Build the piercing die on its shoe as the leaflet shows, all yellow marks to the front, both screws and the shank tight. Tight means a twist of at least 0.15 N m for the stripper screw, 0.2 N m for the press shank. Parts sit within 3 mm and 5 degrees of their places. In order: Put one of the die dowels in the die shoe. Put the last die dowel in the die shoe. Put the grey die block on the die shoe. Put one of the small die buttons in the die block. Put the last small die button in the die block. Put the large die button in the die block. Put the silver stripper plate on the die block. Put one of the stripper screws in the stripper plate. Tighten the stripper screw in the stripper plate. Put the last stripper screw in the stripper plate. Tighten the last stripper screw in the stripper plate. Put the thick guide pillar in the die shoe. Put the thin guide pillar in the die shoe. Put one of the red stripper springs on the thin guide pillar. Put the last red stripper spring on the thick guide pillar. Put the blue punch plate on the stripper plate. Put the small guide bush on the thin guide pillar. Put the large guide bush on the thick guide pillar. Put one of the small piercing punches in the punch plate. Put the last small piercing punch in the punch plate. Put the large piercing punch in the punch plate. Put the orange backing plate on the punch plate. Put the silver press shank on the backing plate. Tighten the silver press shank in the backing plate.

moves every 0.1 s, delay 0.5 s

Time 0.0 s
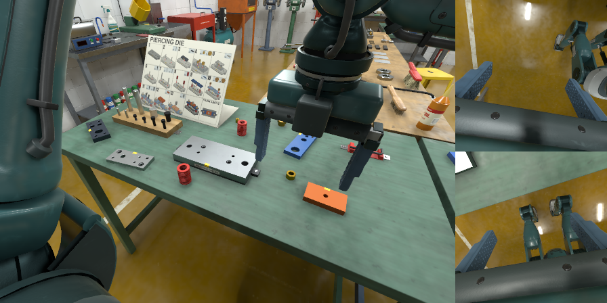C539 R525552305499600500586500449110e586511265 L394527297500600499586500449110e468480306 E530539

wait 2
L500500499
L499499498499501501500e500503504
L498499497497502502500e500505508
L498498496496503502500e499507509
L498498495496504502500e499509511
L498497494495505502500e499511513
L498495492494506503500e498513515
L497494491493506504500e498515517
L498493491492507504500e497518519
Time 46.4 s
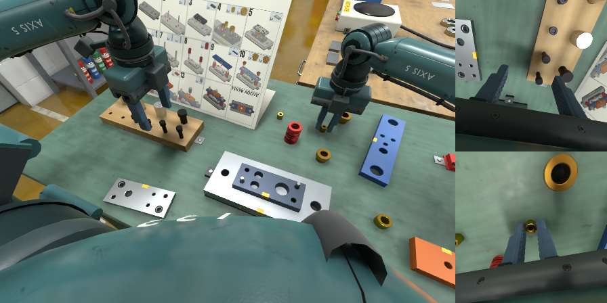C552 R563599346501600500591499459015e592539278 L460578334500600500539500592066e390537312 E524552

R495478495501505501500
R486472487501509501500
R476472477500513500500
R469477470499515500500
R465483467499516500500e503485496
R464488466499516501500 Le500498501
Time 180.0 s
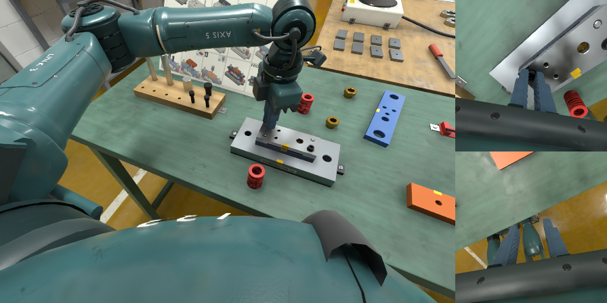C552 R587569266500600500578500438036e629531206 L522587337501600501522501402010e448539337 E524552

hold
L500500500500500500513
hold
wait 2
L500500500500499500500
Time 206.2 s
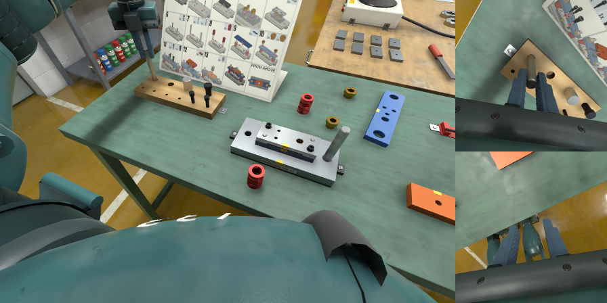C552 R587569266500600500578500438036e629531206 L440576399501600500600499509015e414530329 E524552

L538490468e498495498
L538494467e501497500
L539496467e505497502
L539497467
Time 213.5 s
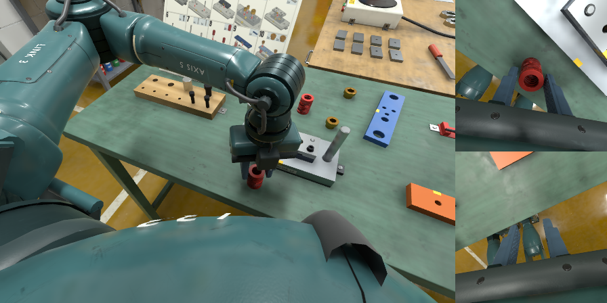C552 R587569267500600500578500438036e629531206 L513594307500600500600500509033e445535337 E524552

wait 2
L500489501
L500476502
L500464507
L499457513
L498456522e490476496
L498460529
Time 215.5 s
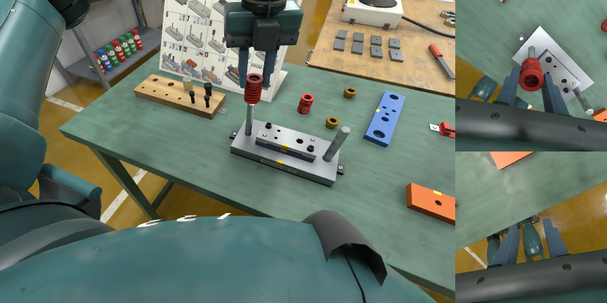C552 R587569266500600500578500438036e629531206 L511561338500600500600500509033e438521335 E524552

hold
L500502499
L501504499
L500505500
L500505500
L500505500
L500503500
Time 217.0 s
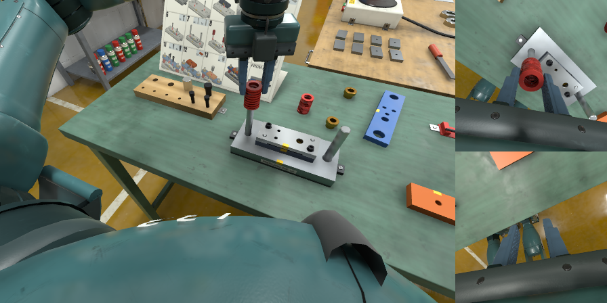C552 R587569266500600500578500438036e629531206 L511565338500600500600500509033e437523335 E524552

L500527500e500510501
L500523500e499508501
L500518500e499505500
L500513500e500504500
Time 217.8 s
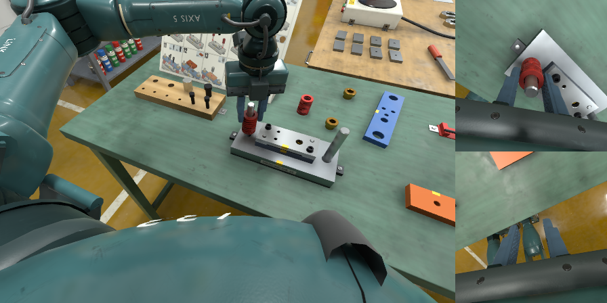C552 R587569266500600500578500438036e629531206 L511585338500600500600500509033e436531336 E524552

hold
L500500500500500500511
hold
hold
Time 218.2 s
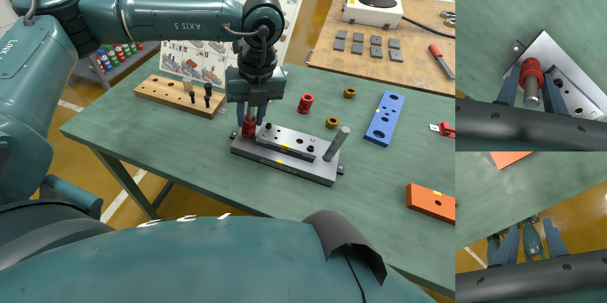C552 R587569267500600500578500438036e629531207 L511587338500600500600500509033e436532336 E524552

hold
L500499500
L500491500
L500481500
L500471499
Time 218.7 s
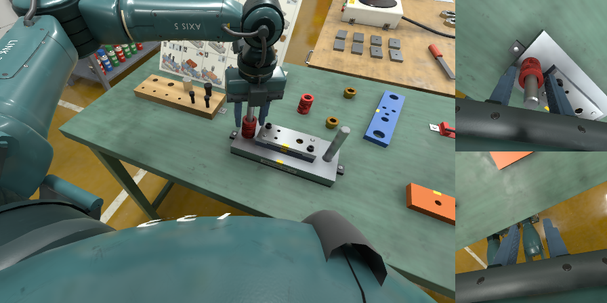C552 R587569267500600500578500438036e629531207 L511587338500600500600500509044e436532336 E524552

L502465499
L512465498
L523469497
L534483496
L538498495
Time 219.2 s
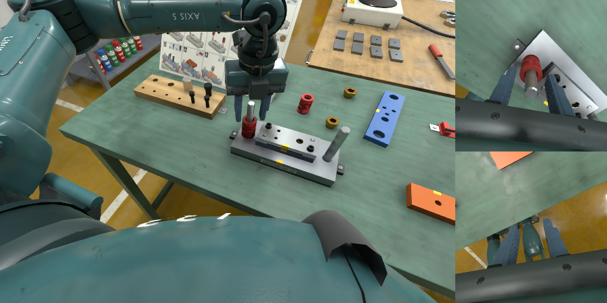C552 R587569266500600500578500437036e629531206 L511579338500600500600500509044e436529336 E524552

L528512496
L513517499500500500500
L504512500
hold
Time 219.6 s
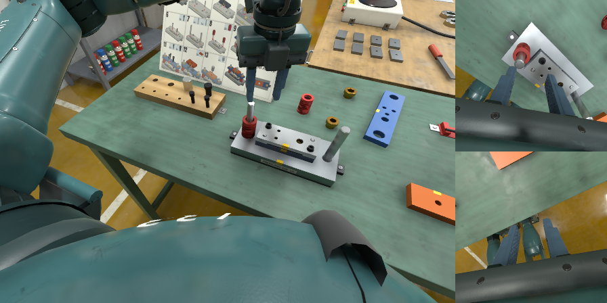C552 R587569267500600500578500437036e629531207 L520567336500600500600500509044e446523336 E524552

hold
hold
B501500500
B508504500
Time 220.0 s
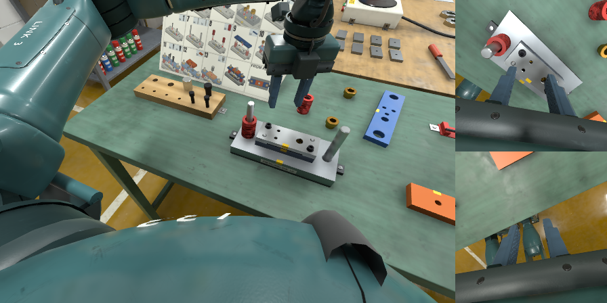C552 R587569266500600500578500438036e629531206 L528572335500600500600500509044e454525336 E524552

B521511500
B534518500
B544522501
B548524501
B546523500
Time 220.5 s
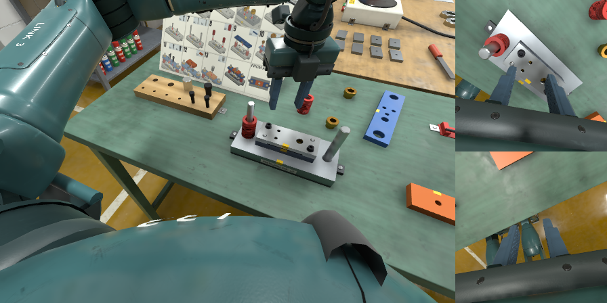C552 R587569267500600500578500438036e629531208 L528572335500600500600500509044e454525337 E524552

B538520500
B527514500
B513507500
hold
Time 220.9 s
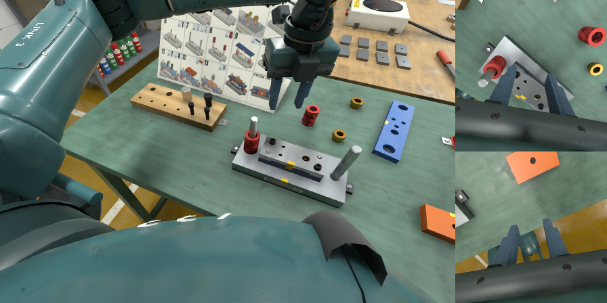C552 R587569267500600500578500438036e629531210 L528572335500600500600500509044e454525339 E524552

L500499498
hold
hold
hold
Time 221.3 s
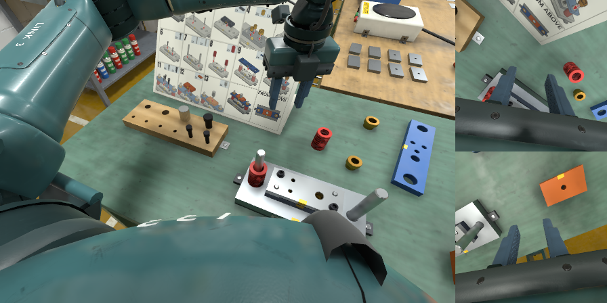C552 R587569266500600500578500437036e629531206 L528572335500600500600500509044e454525336 E524552

hold
E495498
E476491
E445479
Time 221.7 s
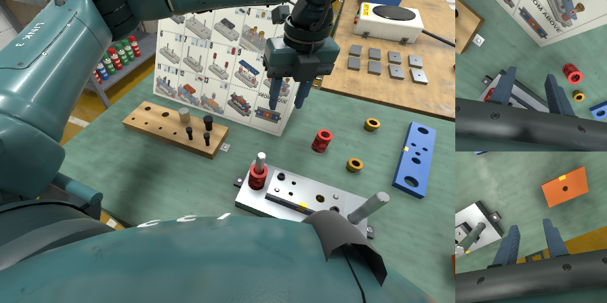C552 R587569266500600500578500438036e629531207 L528572335500600500600500509044e454525336 E524552

E415468
E399462
E403464
E428473
hold
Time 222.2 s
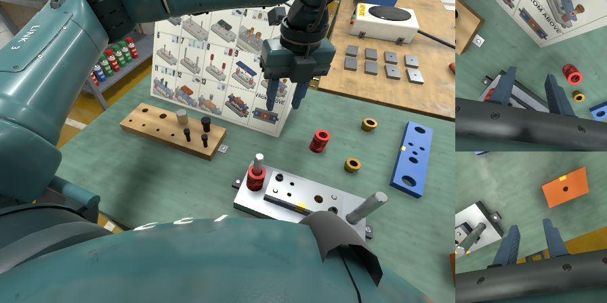C551 R585569271500600500581500442036e630531213 L523573336500600500599500514044e448525333 E521551

hold
hold
hold
hold
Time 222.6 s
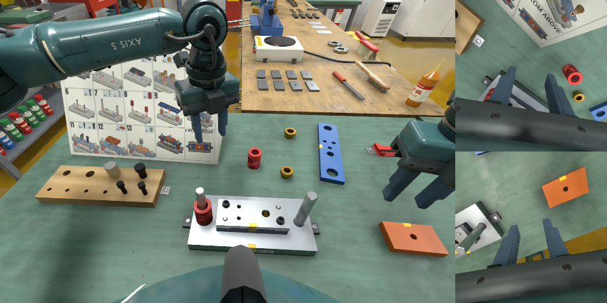C542 R562572301500600500598500479036e626534266 L478576336500600500585500553044e411529303 E497542

hold
hold
R493494504 L494491496
R484488510 L485483490
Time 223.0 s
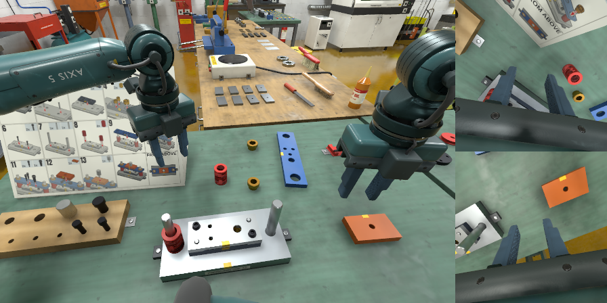C540 R555573307500600500599500489036e621535278 L468576333500600500580500561044e405529295 E492540

R471491517 L472483482
R462498523500500500514 L462486475
R458504526 L458490472
R457508526 L457493471
R457510526501501500500e461496532 L456496471
R458511526 L455497470
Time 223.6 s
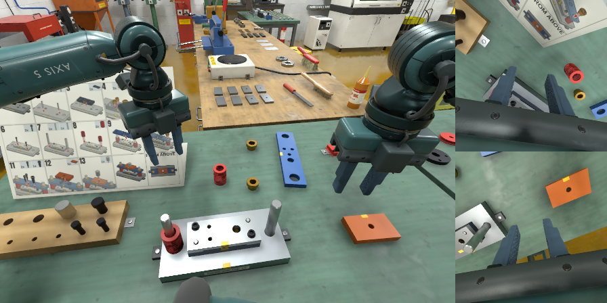C540 R550570310500600500599500489036e616533286 L464572330500600500580500561044e398527290 E492540

R458512526 L455499470
R458513525 L456500471
R458514526 L456504471
R458515526 L459507473499500500500
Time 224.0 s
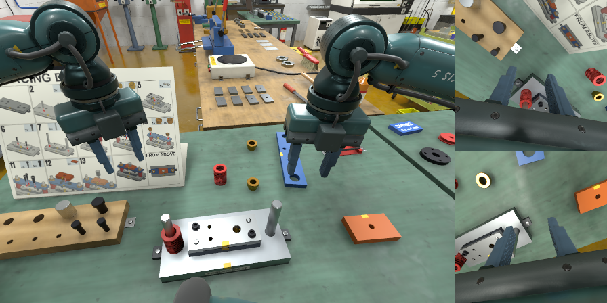C540 R531572321500600499599500488050e599531303 L445568318500600501580499561044e381528276 E492540

R460517525 L469512480
R464520523 L481514487
R474521517501501500500 L492510494
R484518511
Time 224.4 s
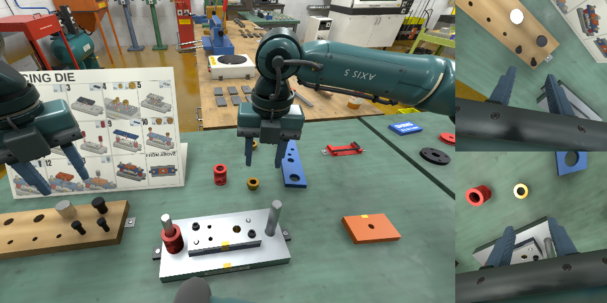C540 R513577333500600500599499488050e581533313 L425567305500600501580499561044e368533255 E492540

R494511505 L500500500
R499504502
hold
hold
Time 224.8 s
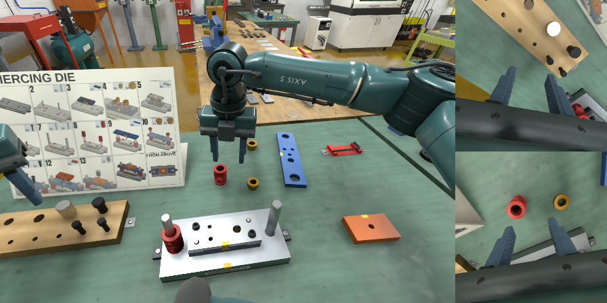C540 R496585343501600499599499487050e565536318 L413572297500600500579500561044e364536244 E492540

R501506501500500501500
R502511501
R502515501
R501517501
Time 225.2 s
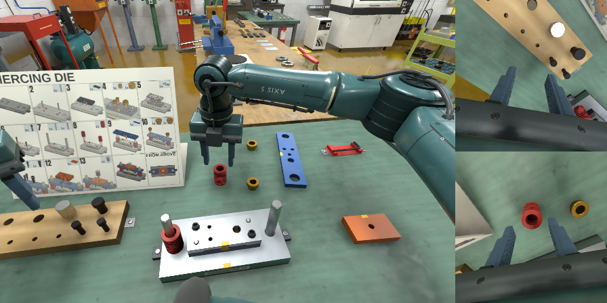C540 R493589345501600500599499487050e563538318 L413573297500600500580500561044e364536244 E492540

R500515501
R500510500
R500505500
hold
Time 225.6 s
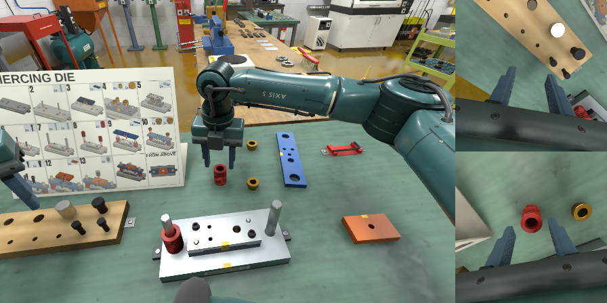C540 R494593345500600500599500487050e563540318 L413573297500600500580500561044e364536244 E492540

hold
R500500500500500500460
R500500500500500500460
R500500500500500500460
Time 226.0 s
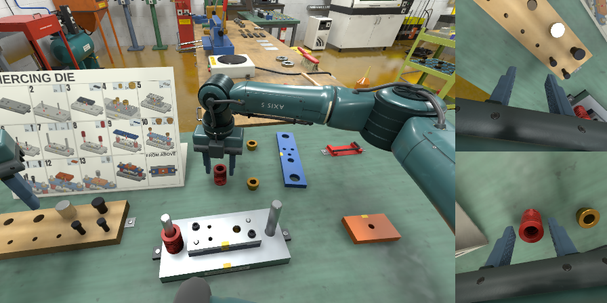C540 R494598346500600500599500487050e563542318 L413573297500600500580500561044e364536244 E492540

R500500500500500500465
hold
hold
hold
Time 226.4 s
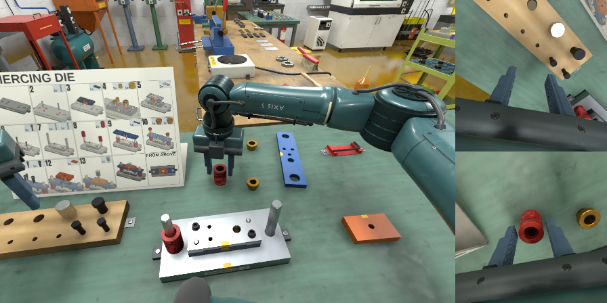C540 R494598346500600500599500487039e564542318 L413573297500600500580500561044e364536244 E492540

hold
R501489499
R503477496
R509469486
R515466476e522480495
R519467470 Le500498499
R522471466
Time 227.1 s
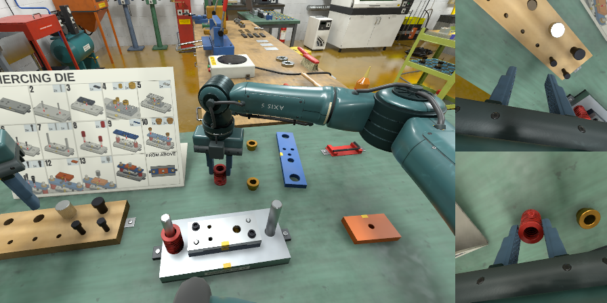C540 R494598346500600500599500487033e564542318 L413573297500600500580500561044e364536244 E492540

R523473464
R523472464
R523472464
R523473464499500500500
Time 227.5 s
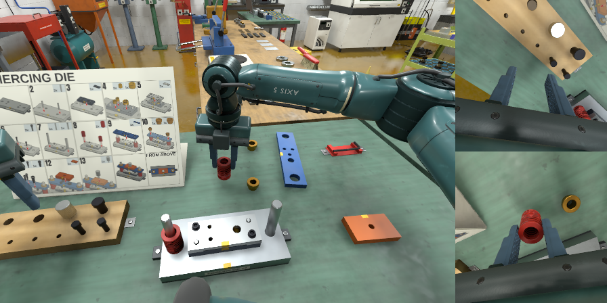C540 R499584338500600501599501487033e572534316 L413573297500600500580500561044e364536243 E492540

R523474465
R522478466
R517491474
R511503483e511497493
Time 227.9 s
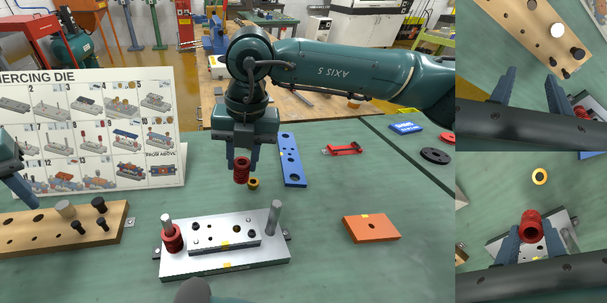C540 R509572322500600501599501487033e583528312 L413572297500600500580500561044e364535243 E492540

R505506492e505500497
R501502497e501501500
hold
hold
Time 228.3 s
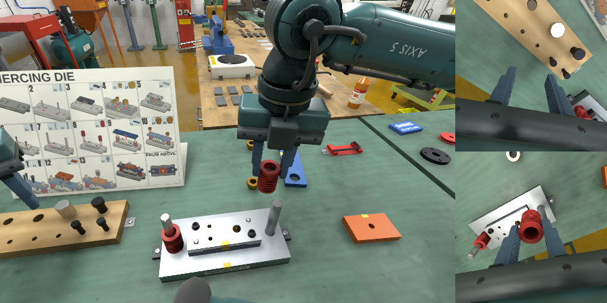C540 R518562308499600501599501487033e592524307 L413572297500600500580500561044e364535243 E492540

R500500500
R500502500
R500503500
R501504500
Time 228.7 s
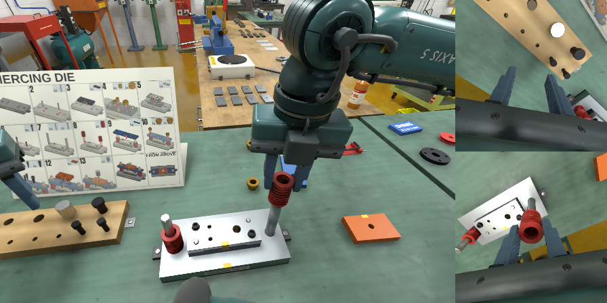C540 R520564304500600500599500487033e593525306 L413573297500600500580500561044e364535243 E492540

R500504500
R500504500
R500504500
R500504500
R500504500
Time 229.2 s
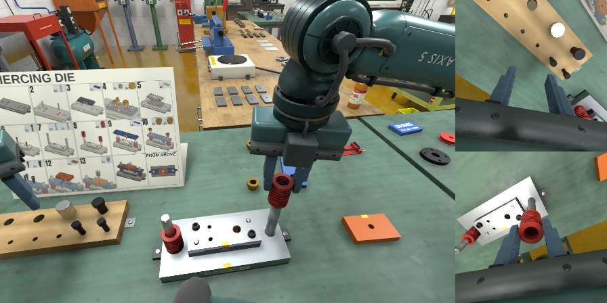C540 R520565304500600500599500487033e593526306 L413573297500600500580500561044e364535243 E492540

R500504500
R500504500
hold
hold
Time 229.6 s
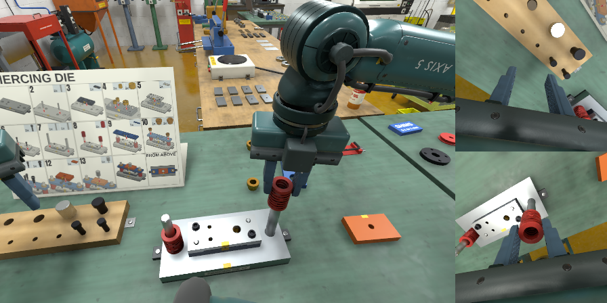C540 R520567304500600500599500487033e593527306 L413573297500600500580500561044e364535243 E492540

hold
R500508499
R500517499
R500523500
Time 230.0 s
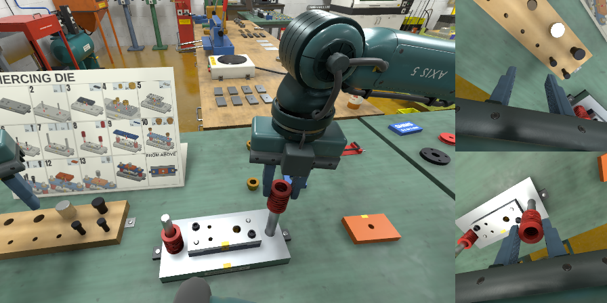C540 R520569304500600500599500487033e594527306 L413573297500600500580500561044e364535243 E492540

R500525500
R500527499
R500527499e502511500
R500523499
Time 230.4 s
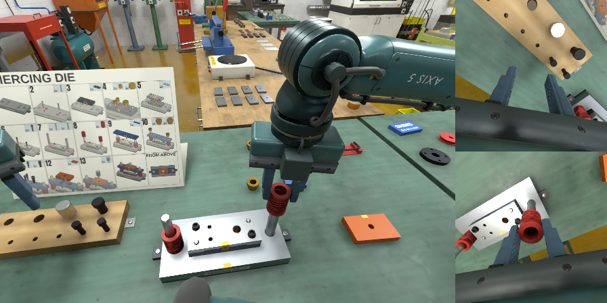C540 R520572304500600501599500487033e594529306 L413573297500600500580500561044e364535243 E492540

R500518499
R500513499
R500509499
hold
